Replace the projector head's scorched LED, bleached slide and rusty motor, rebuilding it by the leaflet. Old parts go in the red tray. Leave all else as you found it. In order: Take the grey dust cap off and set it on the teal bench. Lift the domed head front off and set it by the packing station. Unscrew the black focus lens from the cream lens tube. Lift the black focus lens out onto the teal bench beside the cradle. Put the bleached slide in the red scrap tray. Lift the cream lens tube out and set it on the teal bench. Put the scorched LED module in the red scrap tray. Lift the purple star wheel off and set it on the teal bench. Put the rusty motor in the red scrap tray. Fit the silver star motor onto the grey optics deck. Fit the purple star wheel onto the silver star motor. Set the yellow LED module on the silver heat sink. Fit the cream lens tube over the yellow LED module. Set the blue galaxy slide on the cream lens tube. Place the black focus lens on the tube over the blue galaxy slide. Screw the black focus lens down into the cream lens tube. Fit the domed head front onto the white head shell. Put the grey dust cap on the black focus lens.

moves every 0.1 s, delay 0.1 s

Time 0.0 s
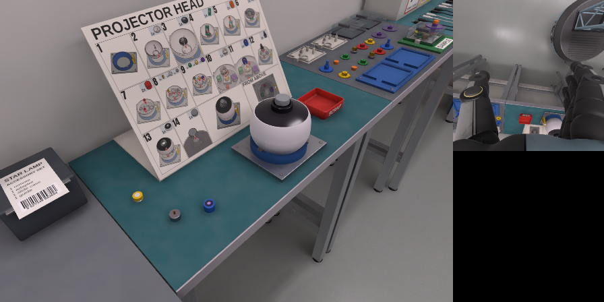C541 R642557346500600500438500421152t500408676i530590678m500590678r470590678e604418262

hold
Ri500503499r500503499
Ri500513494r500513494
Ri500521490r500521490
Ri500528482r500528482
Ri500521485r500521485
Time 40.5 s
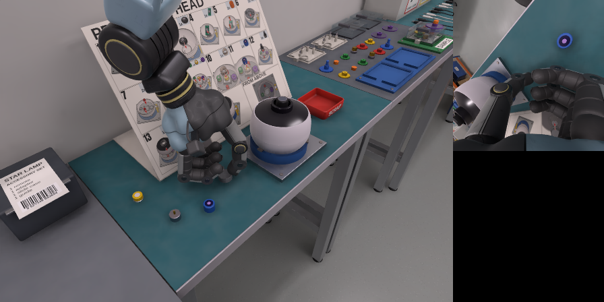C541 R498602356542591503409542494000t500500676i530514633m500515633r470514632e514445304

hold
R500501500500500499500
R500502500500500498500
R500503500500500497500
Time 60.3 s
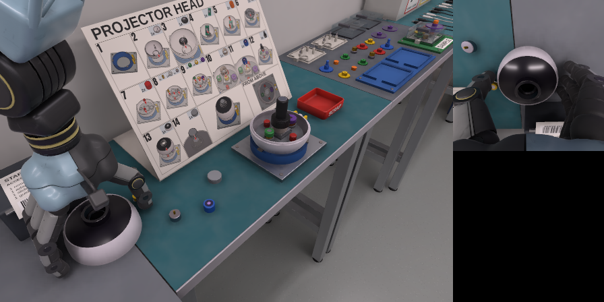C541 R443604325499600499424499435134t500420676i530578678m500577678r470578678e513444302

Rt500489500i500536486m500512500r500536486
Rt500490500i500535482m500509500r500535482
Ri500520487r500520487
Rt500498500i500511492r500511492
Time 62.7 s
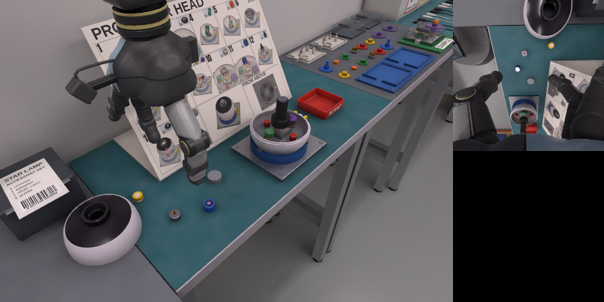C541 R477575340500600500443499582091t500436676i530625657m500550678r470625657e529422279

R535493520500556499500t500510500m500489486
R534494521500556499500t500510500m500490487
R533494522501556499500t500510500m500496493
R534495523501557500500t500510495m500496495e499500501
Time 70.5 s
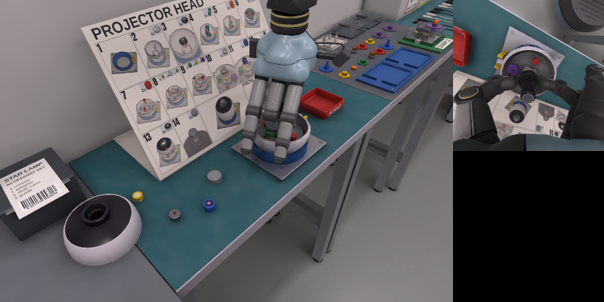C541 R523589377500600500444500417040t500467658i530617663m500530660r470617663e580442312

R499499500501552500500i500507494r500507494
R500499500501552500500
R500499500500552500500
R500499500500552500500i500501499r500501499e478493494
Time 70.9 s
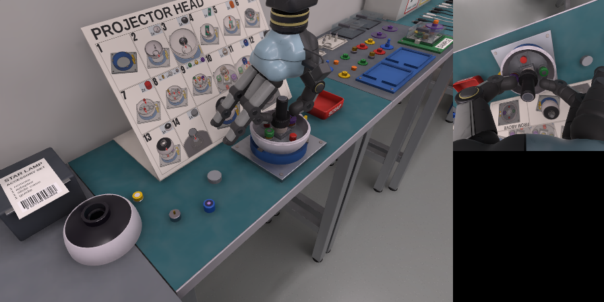C541 R522589377500600500403500477040t500467658i530624658m500530660r470624658e569437309

R500499501500552500500
R500499500500552500500
R500499500500552500500
R500499501500553500500
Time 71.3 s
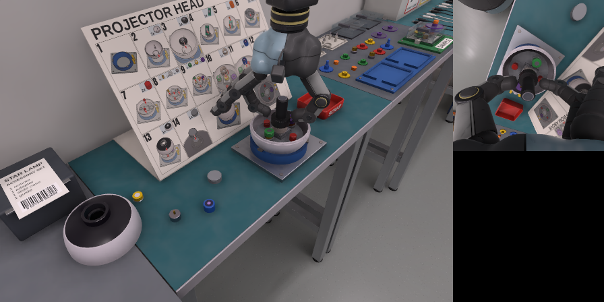C541 R522589377500600500413500550040t500467658i530624657m500530660r470624657e560435307

R501499501501553500500
R501500500500552499500
R500500499500552499500
R500500500500552500500e479498495
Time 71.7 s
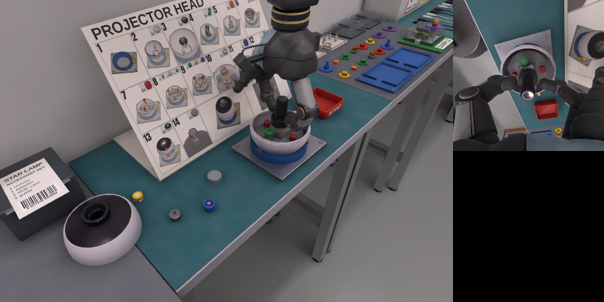C541 R523589377500600500471500596040t500467658i530624657m500530660r470624657e549433304

R500500500501553500500
R501500500501554500500
R500500500500555500500
R500500499500555500500
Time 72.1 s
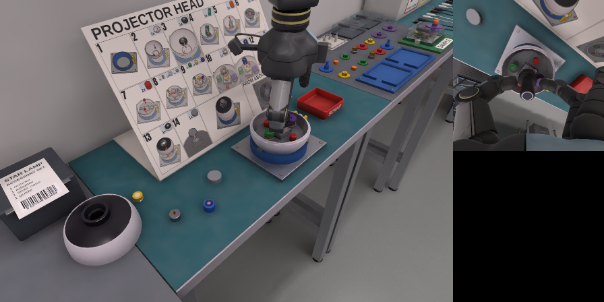C541 R523589377500600500546500589040t500467658i530624657m500530660r470624657e540433302

R501501500500555500500e477501495
R500501499500554499500
R500501500500554499500
R499501499501553499500
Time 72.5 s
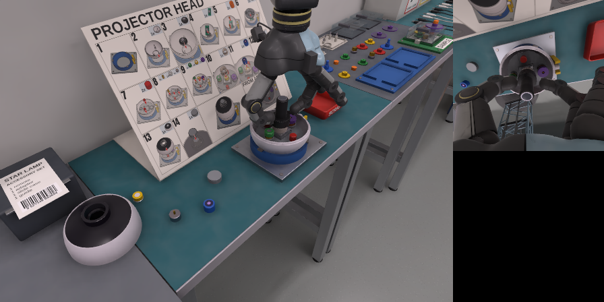C541 R523589377500600500595500530040t500467658i530624657m500530660r470624657e530434299

R500501499501552500500e478504495
R500501499500552500500
R501502500500550500500
R499502500500541500500
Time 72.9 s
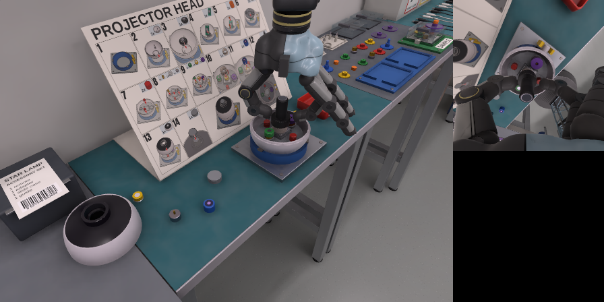C541 R523590377500600500590500457040t500467658i530624657m500530660r470624657e521436297

R500501499500529500500t500503500m500498500
R500500500500516500500t500505500m500495500
R500500500500506499500t500505500
Rt500504500m500495500
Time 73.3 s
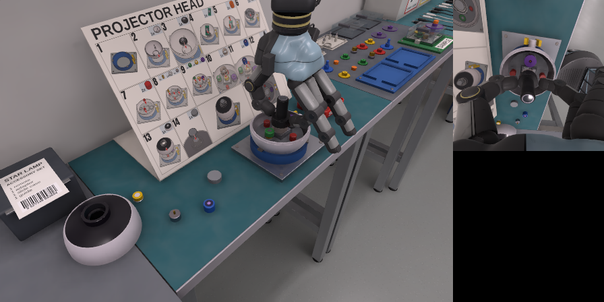C541 R523590377500600500575500433033t500471658i530624657m500527660r470624657e516437296

Rt500499500m500499500
Rt500500499i500498502m500496498r500498502
Rt500502498i500493506m500494497r500493506
R500500500500496500500t500504498m500493497
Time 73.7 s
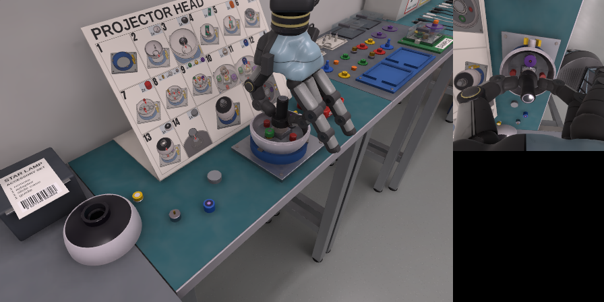C541 R523590377500600500575500434032t500470658i530623659m500526659r470623659e516437296

R500500500500486500500t500505498i500492506m500493497r500492506
R500500500500474500500i500492506m500493498r500492506
R500500500500460500500i500492506r500492506
R500500500500451500500t500505499i500492505r500492505e527494506
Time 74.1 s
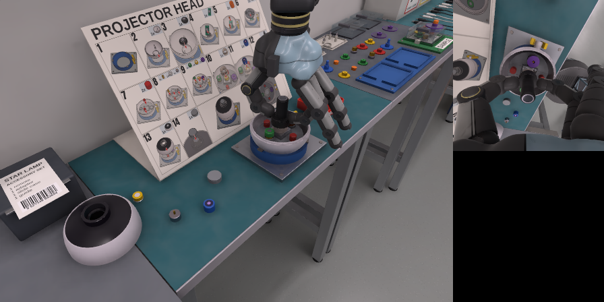C541 R523590377501600500593500463030t500471657i530613666m500525659r470613666e520436297

R500500500499448500500i500492505m500493498r500492505
R501500500499448500500i500492505r500492505
R500501501500447500500i500492505r500492505
R500501501500445501500i500492505r500492505
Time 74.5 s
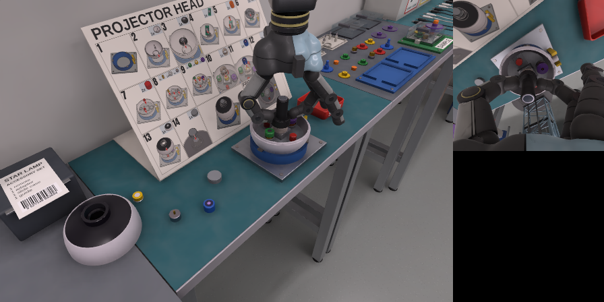C541 R523590377501600500593499536030t500472657i530604672m500525660r470604672e531434300

R500501500499445500500
R500501500499445500500
R500501500500445500500
R500501501500445501500
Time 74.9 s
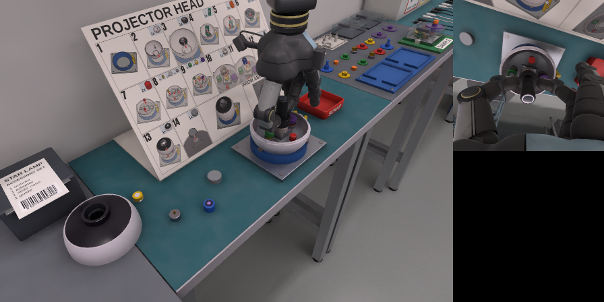C541 R523590377501600500539499592030t500472657i530598675m500525660r470598675e541433302

R500501500499445500500e528501508
R500501500499445500500
R500501500499445500500
R500501500500446500500
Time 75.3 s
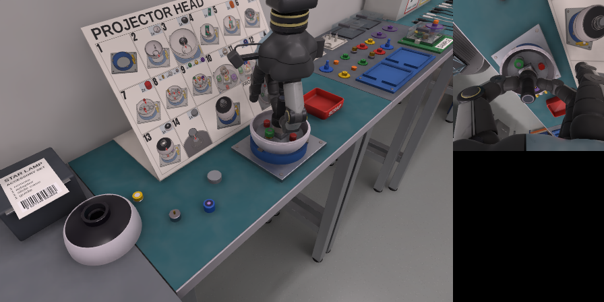C541 R523589377500600500472500596030t500472658i530598675m500525660r470598675e549434304

R499501500500447500500
R499501500499448500500
R499502500499448500500
R500501499499448500500e528507507
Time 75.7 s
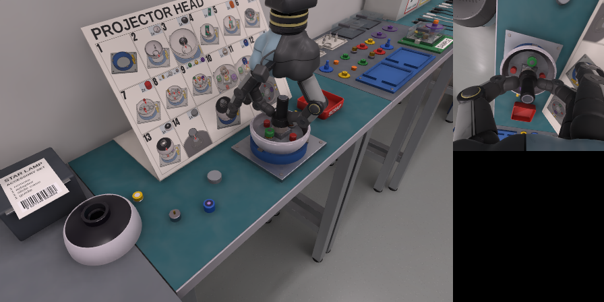C541 R522589377501600500409500542030t500471658i530598675m500525659r470598675e560435307

R500501499499447500500
R500502500499447500500
R500502500499448500500
R500501499500448501500
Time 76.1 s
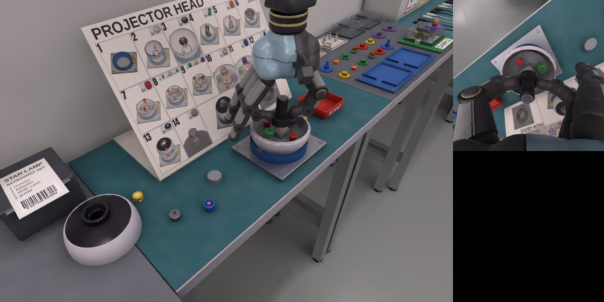C541 R522589377501600500405501468030t500472658i530598675m500525659r470598675e571439310

R500502499500448501500
R501502499499448500500
R500502499499448499500e527514509
R500502499499449500500t500503499m500495499
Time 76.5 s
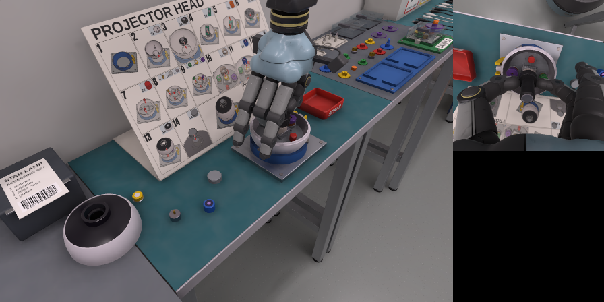C541 R523589377501600500452501412030t500472658i530598675m500525659r470598675e582443313

R501502499499450500500t500501500m500498500
R500502500499451500500t500499500m500501500
R500502499500457500500
R501502499500465500500t500499500
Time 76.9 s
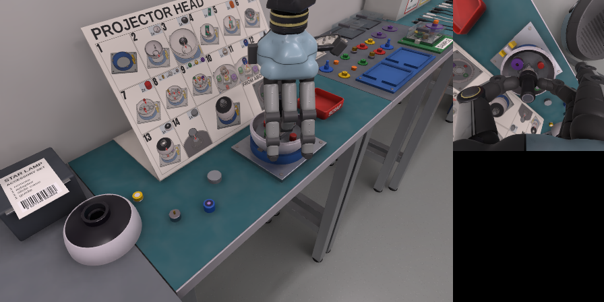C541 R523589377500600501519500402032t500471658i530598675m500526660r470598675e591448316

R500502499499479500500t500498500m500501500
Rt500496500m500503500
R500501499500509500500t500496500m500504500
R500499499500522500500t500496500e493494497
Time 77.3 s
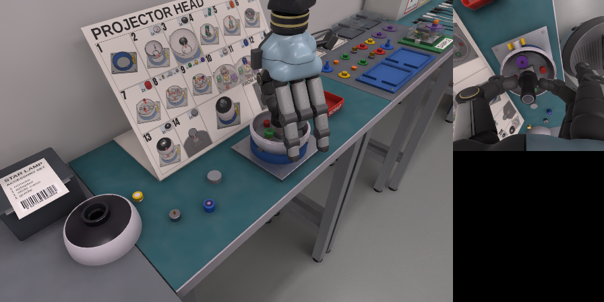C541 R523590377500600500533500406037t500468658i530598675m500529660r470598675e593450316

R499498499500535500500t500499500i500509495r500509495
R500499500500544500500i500515491r500515491
R500499500501549500500i500519487r500519487
R499498500501550500500i500517488r500517488
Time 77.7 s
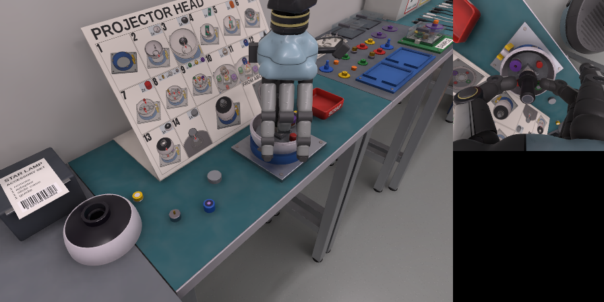C541 R523589377500600500476500403040t500467657i530611668m500530660r470611668e585445314

R499498500500550500500i500512491r500512491
R499498500500551500500i500508493r500508493e477489494
R500498501500552500500
R501499500500553500500i500503498r500503497
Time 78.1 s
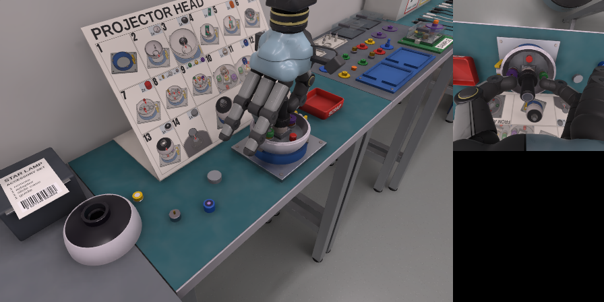C541 R523588377500600500417500444040t500467657i530621661m500530660r470621661e576440311

R500499501501553500500i500505496
R499499500501552500500r500505496
R500499500500552500500i500502498r500505496
R501499500500552500500
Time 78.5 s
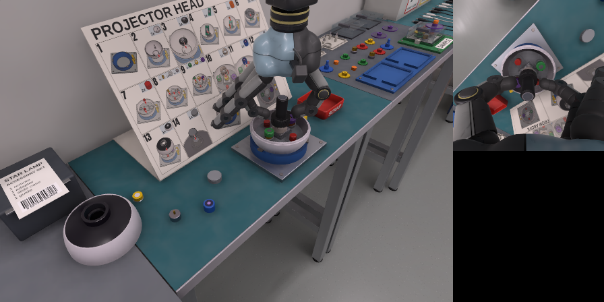C541 R522588377500600500401500516040t500467657i530625657m500530660r470624658e565436308

R500499501500552500500r500501499e478495495
R499499500500552500500r500501499
R500500500500553500500
R501500500500552500500
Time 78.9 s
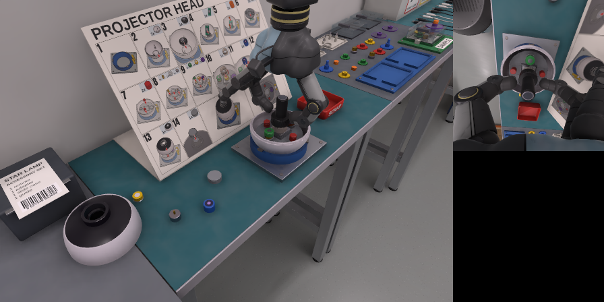C541 R523588377500600500439500579040t500467657i530625657m500530660r470623658e555434305

R501500500500552500500
R501500500500552499500
R500500500500552499500e478499494
R499500500501552500500
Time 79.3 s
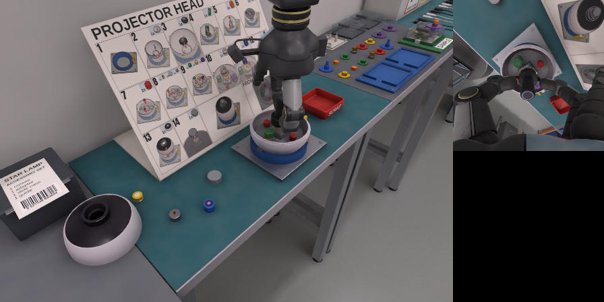C541 R523588377500600500510500600040t500467657i530625657m500530660r470623658e546433303

R501500500501553500500
R500500500500554500500
R500501499500554500500
R501501499500553500500
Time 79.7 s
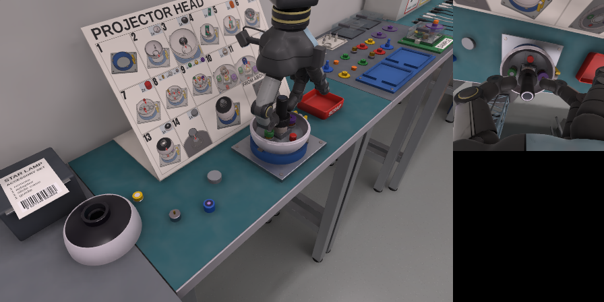C541 R523589377500600500576500564040t500467657i530625657m500530660r470623658e536433301

R500501499500553499500
R499501500500552499500e477503495
R499501499501552499500
R501501499501552500500
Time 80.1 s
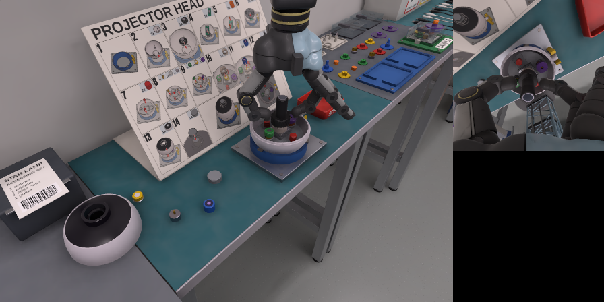C541 R523589377500600500600500495040t500467657i530625657m500530660r470623658e527434298

R500501499500550500500
R500502500500542500500
R500501500500531500500t500503500m500498500
R500501499500517500500t500506500m500495500
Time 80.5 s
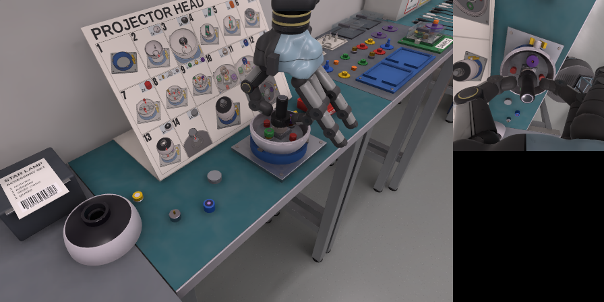C541 R523589377500600500579500439040t500467657i530625657m500530660r470623658e519437296

R500501500500507499500
Rm500495500
Rt500499500m500499500
Rt500500499i500498502m500496499r500500499
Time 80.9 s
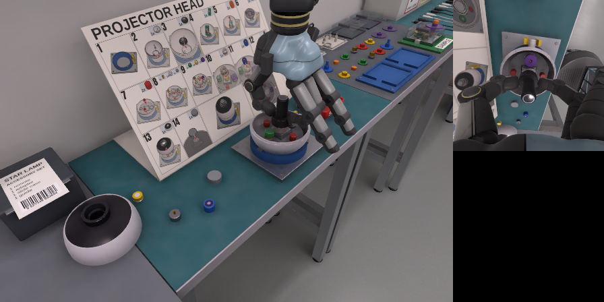C541 R523590377501600500575500434033t500471658i530625657m500527660r470623658e517437296

Rt500502499i500493506m500494497r500496503
R500500500500497500500t500504499m500492497r500492506
R500500500500487500500i500492506m500493497r500492506
R500500500500475500500t500505499i500492506m500493498r500495504
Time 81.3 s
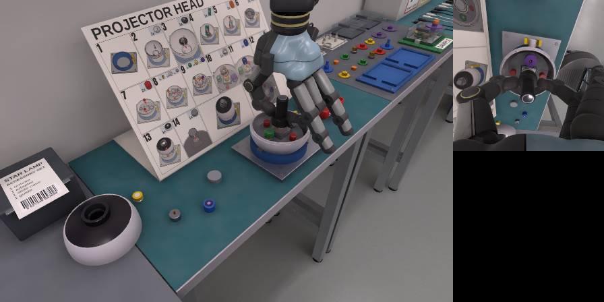C541 R523590377501600500579500439031t500471657i530618662m500525659r470612668e518437296

R500500500500461500500i500492506m500493498r500498501
R501500500499452500500i500492505r500499500
R501500500499448500500i500492505
R500501501499448500500i500492505r500495503e528495507
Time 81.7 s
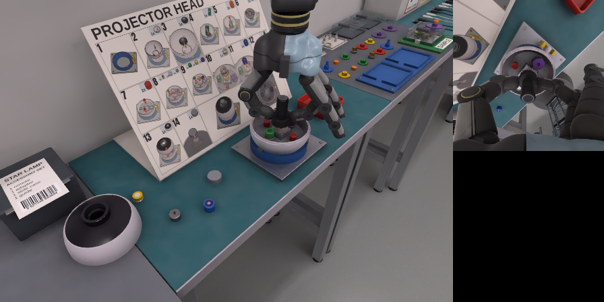C541 R523589377501600500600499498031t500471658i530608669m500525660r470608670e526435298

R500501501500447500500i500492505r500493504
R500501501500446501500i500492505r500493504
R500501500499445501500
R500500500499445500500i500496502r500496502
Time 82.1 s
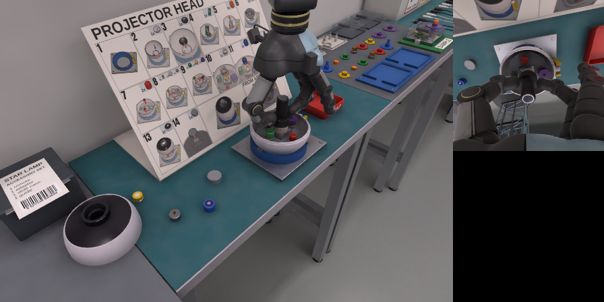C541 R523589377500600500573500568031t500471658i530600675m500525660r470601674e537433301

R500501501500445500500
R500501501500445500500
R500501500500445500500i500499500r500497501
R499501500499445500500
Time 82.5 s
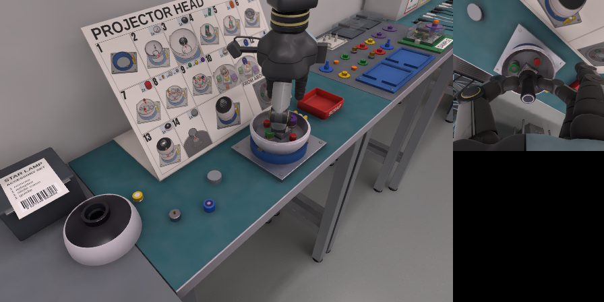C541 R523589377501600500503500600031t500471658i530597675m500525660r470598675e546433303

R499501500499445500500i500498501e528503508
R500501500499446500500i500498501r500498501
R500501500500447501500
R499501500500448501500
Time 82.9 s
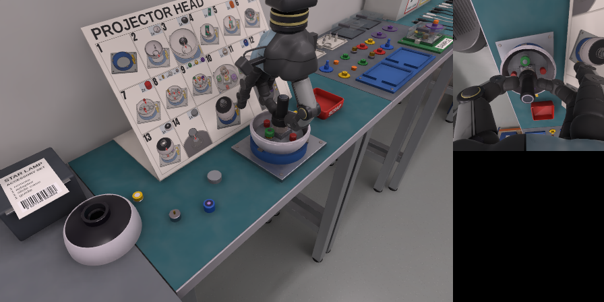C541 R523589377500600500432500573031t500471658i530595676m500525660r470595676e557434306

R500501500499448500500
R500501499499448500500
R500501499500447500500
R500501499500447500500e527509507
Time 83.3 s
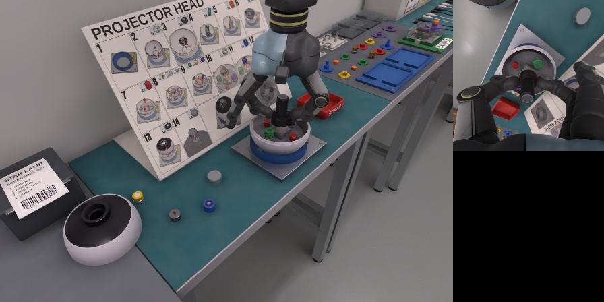C541 R523589377500600500400500507031t500471658i530595676m500525660r470595676e566436308

R500502499499447500500
R500502500499448500500
R500501499499449500500
R500501499500450500500
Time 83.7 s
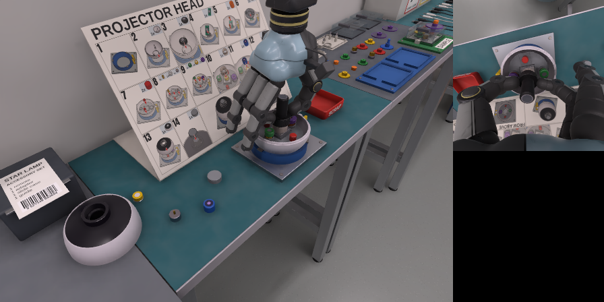C541 R522589377500600500422500437031t500471658i530595676m500525660r470595676e577441311

R501502499500450500500
R501502499499450500500t500504498m500494498e527514508
R500502499499450500500t500501499m500498499
R500502500499450500500t500499500m500501500
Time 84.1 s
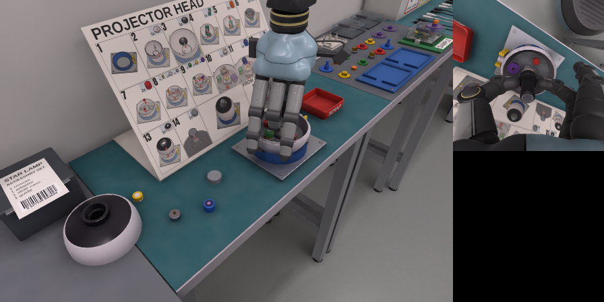C541 R523589377500600500483500401031t500471657i530595676m500525660r470595676e587446314

R500502499499455500500
R500501499500463500500t500499500
R501501499500477500500t500499500m500501500
R500501499500490500500t500497500m500503500
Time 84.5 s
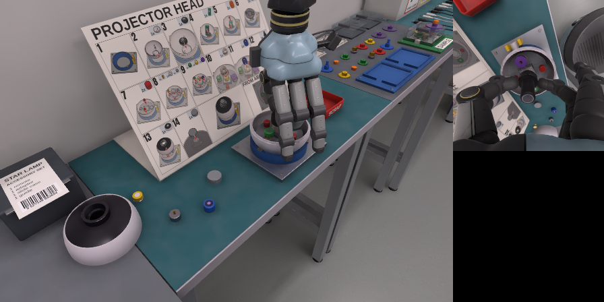C541 R523589377500600501535501406034t500470657i530595676m500527660r470595676e594450316

R499500500499505500500t500496500m500504500e501501501
R500498500500518500500t500496501m500503500
R500496499500531500500t500498501i500505497r500505497
R499495499500542500500i500517491r500517491
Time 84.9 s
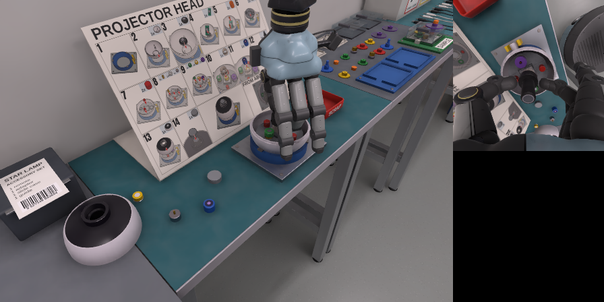C541 R523589377500600500522500402040t500467658i530595676m500530660r470595676e593450316

R499495500500548500500t500501500i500517491r500519489
R500495501501551500500i500516490r500519488e478484491
R500495500501551500500t500504500i500516487m500498500r500517487
R500495500500551500500t500506500m500495500
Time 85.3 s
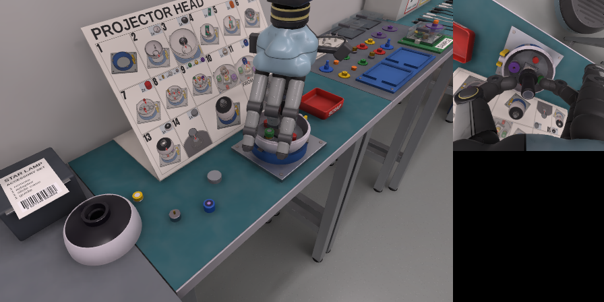C541 R523586377500600500447500415040t500467658i530615665m500530660r470618663e582441312

R499496500500551500500r500507494
R499498500500552500500t500504500m500495500
R500499500500551500500t500499500i500501499m500499500
R500500501500551500500
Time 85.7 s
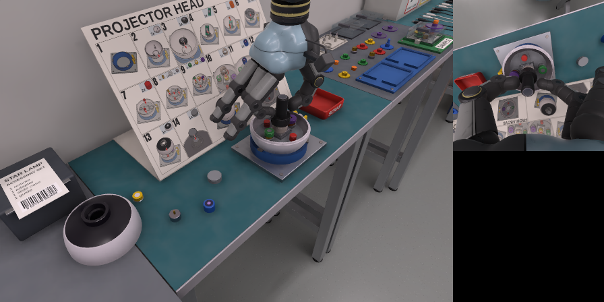C541 R523586377500600500404500473030t500472658i530625657m500525660r470624657e572437308

R500500501501551500500t500501500m500499500
R500500500501546500500t500501499i500499501m500498499r500499500e480494494
R500499500500538500500t500503498i500495504m500494498r500496503
R500499500500525500500t500503500i500501500m500498500r500501499
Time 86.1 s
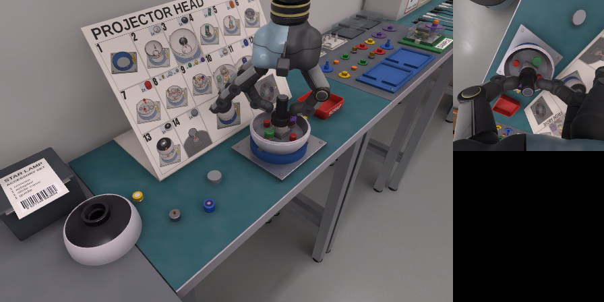C541 R523585377500600500407500538028t500472657i530623658m500524659r470623658e564434306

R500500500500512500500t500504500m500496501r500502499
Rt500504501m500497501
Rt500504501m500496501
Rt500504500m500495500
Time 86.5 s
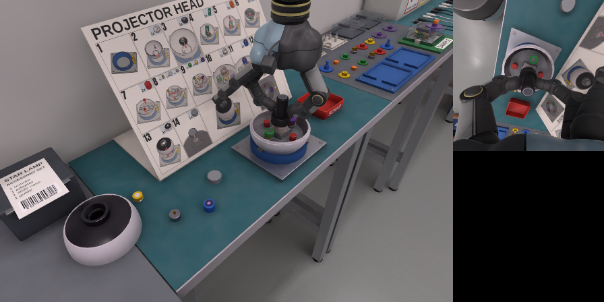C541 R523586377500600500412500548020t500476658i530625656m500520660r470625657e562434305

Rt500499500m500499500
Rt500500499i500498502m500497498r500499501
R500500500500495500500t500502498i500493506m500495497r500496504
R500500500500485500500t500504497m500493496r500492507
